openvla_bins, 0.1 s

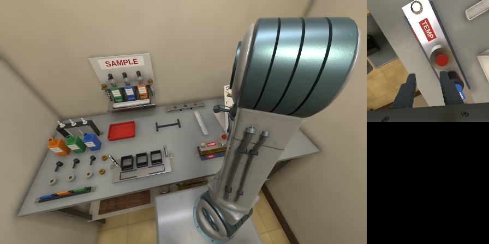R 218 58 665, 0 66 75, 18 -74 65, 36. Base. Head -12 49. Camera 736, 0 -66 -75

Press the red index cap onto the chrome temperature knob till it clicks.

129 129 124 128 128 128 84 128 128 128 128 128
